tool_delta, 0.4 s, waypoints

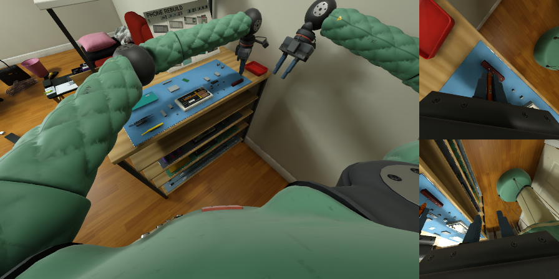R 302 349 572, -40 86 -31, 62 0 -79, 34. L 171 425 729, 1 100 1, -38 1 -93, 12. Base. Camera 505, 0 83 55, 100 0 0

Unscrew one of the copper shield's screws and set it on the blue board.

R500500500 L500500501500501500488 B500500500
